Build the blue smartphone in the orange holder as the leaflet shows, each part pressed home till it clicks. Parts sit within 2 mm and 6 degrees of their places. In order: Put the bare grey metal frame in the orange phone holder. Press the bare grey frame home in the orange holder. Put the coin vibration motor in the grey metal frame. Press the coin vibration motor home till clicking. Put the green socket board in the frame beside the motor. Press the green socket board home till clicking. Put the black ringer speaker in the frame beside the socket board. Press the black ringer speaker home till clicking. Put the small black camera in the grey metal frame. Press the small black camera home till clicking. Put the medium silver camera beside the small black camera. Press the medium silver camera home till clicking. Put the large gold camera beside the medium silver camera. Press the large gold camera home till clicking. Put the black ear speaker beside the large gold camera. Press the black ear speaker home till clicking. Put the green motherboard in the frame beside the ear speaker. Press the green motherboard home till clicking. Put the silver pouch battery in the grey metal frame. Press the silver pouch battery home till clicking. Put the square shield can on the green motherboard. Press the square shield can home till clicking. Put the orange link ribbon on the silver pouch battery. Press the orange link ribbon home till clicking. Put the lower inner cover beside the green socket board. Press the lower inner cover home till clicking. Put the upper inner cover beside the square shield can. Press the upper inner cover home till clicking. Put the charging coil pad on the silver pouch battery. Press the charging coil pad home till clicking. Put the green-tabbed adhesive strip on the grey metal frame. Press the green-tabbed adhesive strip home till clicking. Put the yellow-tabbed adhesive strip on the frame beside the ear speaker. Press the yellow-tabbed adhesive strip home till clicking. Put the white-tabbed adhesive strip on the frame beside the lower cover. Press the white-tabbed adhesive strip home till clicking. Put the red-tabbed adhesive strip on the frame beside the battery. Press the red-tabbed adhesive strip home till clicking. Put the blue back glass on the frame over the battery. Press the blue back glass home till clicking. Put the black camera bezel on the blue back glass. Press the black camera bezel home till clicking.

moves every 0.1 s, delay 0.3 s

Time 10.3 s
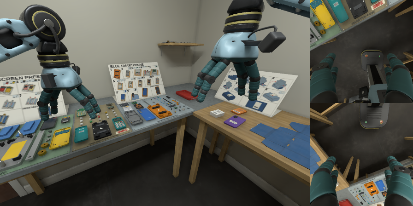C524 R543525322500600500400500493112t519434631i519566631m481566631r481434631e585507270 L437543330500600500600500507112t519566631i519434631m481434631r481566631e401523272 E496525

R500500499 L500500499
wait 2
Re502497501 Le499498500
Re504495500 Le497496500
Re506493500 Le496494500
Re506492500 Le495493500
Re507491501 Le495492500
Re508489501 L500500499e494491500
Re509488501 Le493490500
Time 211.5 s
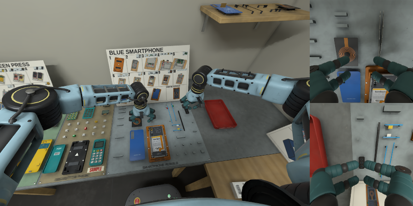C550 R550632354500600500401500486008t518488609i519512609m481512609r481487609e599555299 L479642340500600500599500511046t519531615i519469615m481469615r481531615e423559296 E492550

L493502501
hold
hold
hold
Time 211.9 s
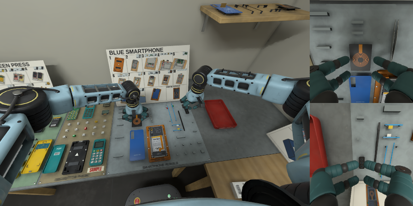C550 R550632354500600500401500486008t518488609i519512609m481512609r481487609e599555299 L473642342500600501599500511046t519531615i519469615m481469615r481531615e419559295 E492550

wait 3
L500505499
L500510498
L500515498499500500500
L500516499
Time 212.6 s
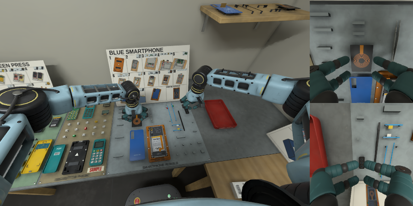C550 R550632354500600500401500486008t518488609i519512609m481512609r481487609e599555299 L473643342500600501599500511046t519531615i519469615m481469615r481531615e419559295 E492550

L499514499
L499511498
L499507499
L500505499
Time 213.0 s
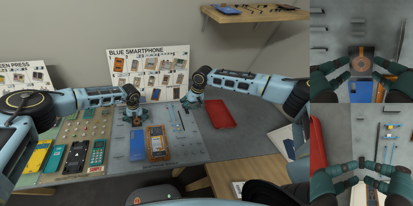C550 R550632354500600500401500486008t518488609i519512609m481512609r481487609e599555299 L473648342500600500599500511046t519531615i519469615m481469615r481531615e421562295 E492550

hold
hold
hold
Lt500496496i500504496m500505496r500496496
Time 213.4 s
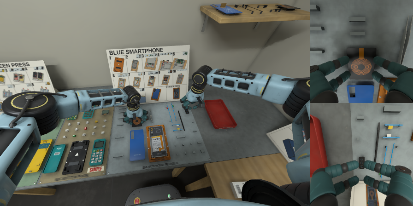C550 R550632354500600500401500486008t518488609i519512609m481512609r481487609e599555299 L473650342500600500599500511046t519531615i519469615m481469615r481531615e421563295 E492550

hold
hold
Lt500499500i500501500m500501500r500499500
Lt500497499i500505499m500504499r500496499
Lm500505499r500495499
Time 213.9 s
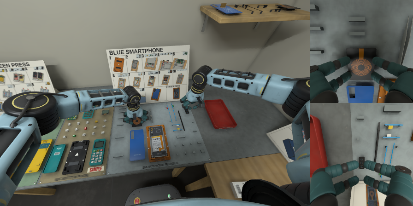C550 R550632354500600500401500486008t518488609i519512609m481512609r481487609e599555299 L473650342500600500599500511041t519528612i519471613m481471613r481528613e421563295 E492550

Lr500495498
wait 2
L499497498
L499492498
L503484494
L510479487
L523480471
L536486456e506487503
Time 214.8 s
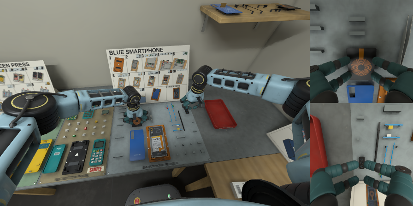C550 R550632354500600500401500486008t518488609i519512609m481512609r481487609e599555299 L473649342500600500599500511041t519528613i519471613m481471613r481528613e420562295 E492550

L546491446
L549495442
L548496443
L544498447
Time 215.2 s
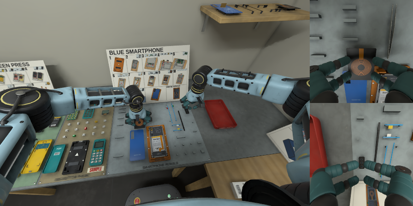C550 R550632354500600500401500486008t518488609i519512609m481512609r481487609e599555299 L480643334500600501599500511041t519528613i519471613m481471613r481528613e420558295 E492550

L535500458
L525503469499499499500
L514506482
L506508490
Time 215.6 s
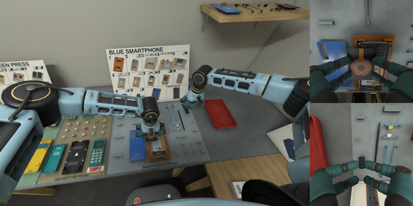C550 R550632354500600500401500486008t518488609i519512609m481512609r481487609e599555299 L496641315499600501599501511041t519528613i519471613m481471613r481528613e428556297 E492550

L501506496
hold
hold
hold
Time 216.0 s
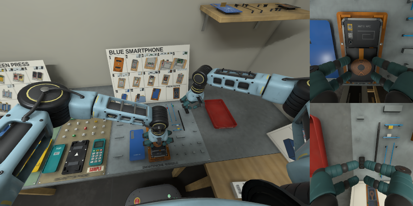C550 R550632354500600500401500486008t518488609i519512609m481512609r481487609e599555299 L503643307500600500599500512041t519528613i519471613m481471613r481528613e433558298 E492550

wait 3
L500501499500501501500
L500503499
L500504499
L499503499
L499502499
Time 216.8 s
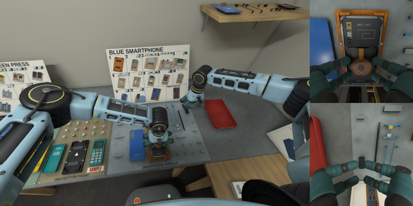C550 R550632354500600500401500486008t518488609i519512609m481512609r481487609e599555299 L503644307500600500599500512041t519528613i519471613m481471613r481528613e433559298 E492550

hold
L499501499
hold
hold
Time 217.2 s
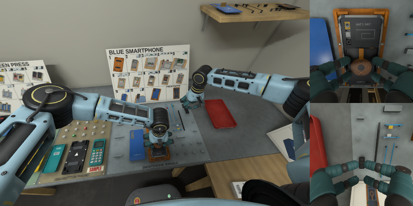C550 R550632354500600500401500486008t518488609i519512609m481512609r481487609e599555299 L503645307499600500599501511041t519528613i519471613m481471613r481528613e434559298 E492550

hold
L499498499t500498500i500503499m500503499r500498500
Lt500499500i500499500m500499500r500499500
L499498499t500502502i500497502m500497502r500502502
L499498499
hold
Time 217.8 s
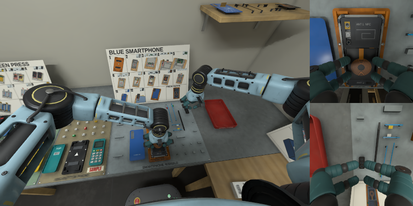C550 R550632354500600500401500486008t518488609i519512609m481512609r481487609e599555299 L503645307499600500599501511041t519528613i519471613m481471613r481528613e434559298 E492550

L500498499t500502501i500500501m500500501r500502501
L500496499
L500493499
L499494499
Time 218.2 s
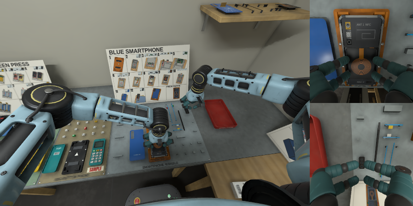C550 R550632354500600500401500486008t518488609i519512609m481512609r481487609e599555299 L503645307499600500599501511046t519530614i519469615m481469615r481530614e434559298 E492550

Li500500499m500500499
hold
hold
L499501499t500492494i500508494m500508494r500492494
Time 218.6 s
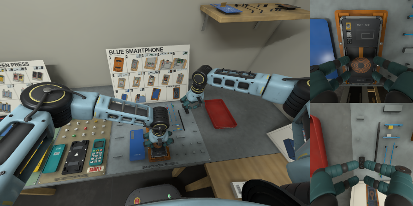C550 R550632354500600500401500486008t518488609i519512609m481512609r481487609e599555299 L503643307499600500599501511046t519531615i519469616m481469616r481531615e433558298 E492550

L499502499501500499500t500495498i500508497m500508497r500492497
L499503499t500497497i500503497m500503497r500497497
L499504499t500498498i500501498m500501498r500499498
L499504499500500500500t500499498i500500498
L499504499t500498498i500502498m500502498r500498498
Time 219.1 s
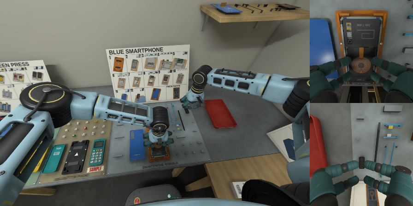C550 R550632354500600500401500486008t518488609i519512609m481512609r481487609e599555299 L503644307500600500599500511035t519526612i519475612m481475612r481525612e433558298 E492550

L499504498t500498499i500504498m500504498r500496498
L499504498t500491495i500513493m500513493r500487493
L499505499t500496499i500505498m500505498r500495498
L499506499t500501501i500497501m500497501r500502501
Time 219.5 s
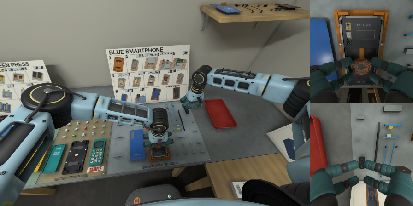C550 R550632354500600500401500486008t518488609i519512609m481512609r481487609e599555299 L503645307500600500599500511033t519524609i519476609m481476610r481524610e433559298 E492550

L499506499
L500505499
Lt500504502i500496502m500496502r500504502
Lt500505502r500504502
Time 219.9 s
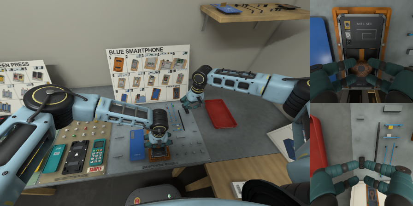C550 R550632354500600500401500486008t518488609i519512609m481512609r481487609e599555299 L503647307500600500599500511023t519520608i519481607m481481607r481519607e434560298 E492550

L499505499i500496503m500496503r500505503
L499504499t500506503m500495503r500505503
L499497499i500495503r500506503
L499491501i500495504m500495504
L498487509t500504503m500495503r500505503
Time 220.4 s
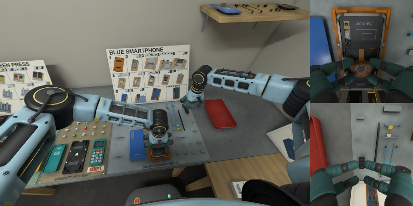C550 R550632354500600500401500486008t518488609i519512609m481512609r481487609e599555299 L503647308500600500599500511027t519521607i519479607m481479607r481520607e434560298 E492550

L497486518t500500501i500500501m500500501r500500501
L496489524t500498499i500502499m500502499r500498499
L496492526t500497498i500502498
L497495518
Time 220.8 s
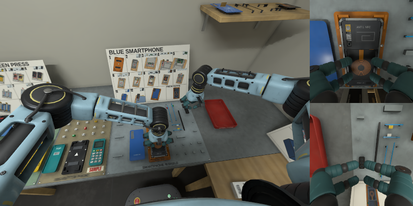C550 R550632354500600500401500486008t518488609i519512609m481512609r481487609e599555299 L502644310500600500599500511036t519526611i519475611m481474611r481526611e433559298 E492550

L498498509i500501499m500501499r500499499
hold
L499499499
hold
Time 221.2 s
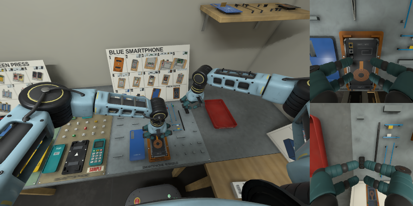C550 R550632354500600500401500486008t518488609i519512609m481512609r481487609e599555299 L502642317500600500599500511031t519524609i519476609m481476610r481524609e433558298 E492550

R499500500t500497500i500503500m500503500r500498500 L498499499t500504502i500496502m500496502r500504502
R494502504 L492498498t500514511i500485511m500485511r500515511
R487505509 L482497497r500514511
R475510519502501501500 L465493494
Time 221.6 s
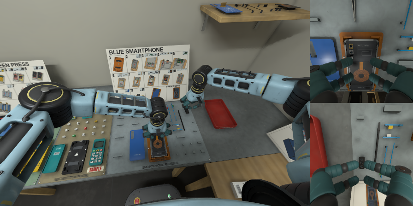C550 R550632354500600500401500486009t518487609i519513609m481513609r481487609e599555299 L501642317500600500599500511032t519524609i519476609m481476609r481524609e433558298 E492550

R465514529 L449491491
R458517535503502500500 L437488489t500501501e443482484
R456518536504502500500 L430487489e441481478
R463516530 L428486488
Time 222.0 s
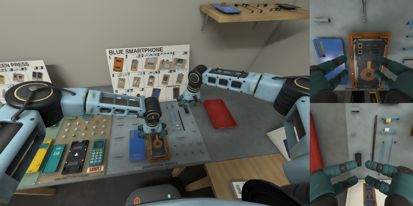C550 R544635360500600501401500487014t518485609i519515609m481515609r481485609e591557304 L492640316500600500599500511059t519537620i519462620m481462620r481538620e423556297 E492550

R472513522 L428487487
R483509514503501500500 L434488487
R490507508 L443489489
R495504503 L457492492
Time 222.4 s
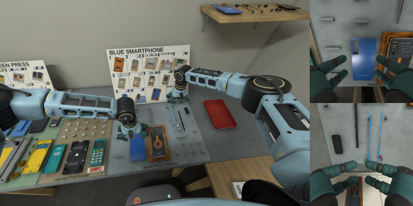C550 R531641371500600503401500488014t518485609i519515609m481515609r481485609e575563310 L468636312501600501599499511060t519538620i519462620m481462620r481538620e402550287 E492550

L471494494
L484497497
R501500499
hold
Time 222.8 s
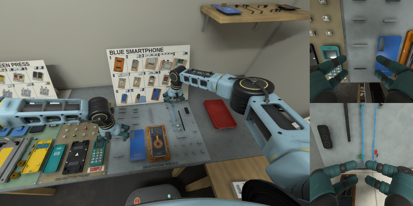C550 R529643374500600505401500489014t518485609i519515609m481515609r481485609e570564311 L452633309501600501599499511060t519538620i519462620m481462620r481538620e389548276 E492550

hold
hold
hold
hold
R502500499
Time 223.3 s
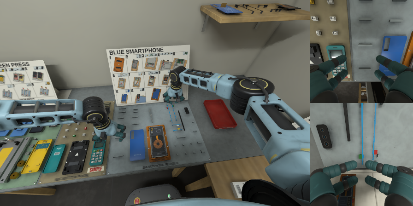C550 R528643374500600505401500489014t518485609i519515609m481515609r481485609e570564311 L450632309500600500599500511060t519538620i519462620m481462620r481538620e388548275 E492550

hold
hold
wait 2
R500504499
R500509499
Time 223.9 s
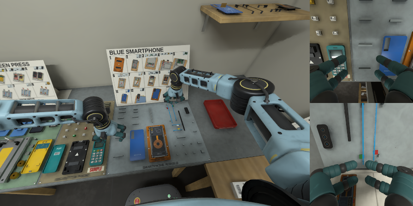C550 R529643374500600505401500489014t518485609i519515609m481515609r481485609e571564311 L450632309500600500599500511060t519538620i519462620m481462620r481538620e388548275 E492550

R500514499
R500515499
R500514500
R501511499
R501507500
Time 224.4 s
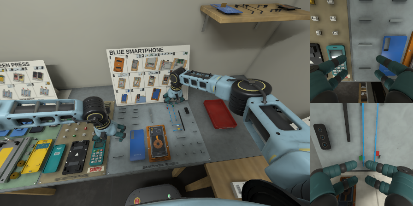C550 R529646374500600505401500489014t518485609i519515609m481515609r481485609e570566311 L450632309500600500599500511060t519538620i519462620m481462620r481538620e388548275 E492550

R500504499
R500502499
hold
hold
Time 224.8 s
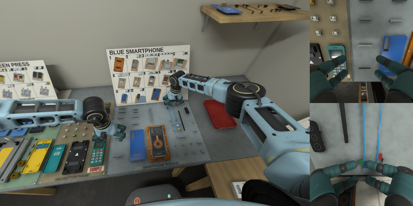C550 R529650374500600505401500489014t518485609i519515609m481515609r481485609e568568311 L450632309500600500599500511060t519538620i519462620m481462620r481538620e388548275 E492550

hold
Rt500505500i500495500m500495500r500505500
hold
Rt500505500i500495500m500495500r500505500
Rt500505500i500495500m500495500r500505500
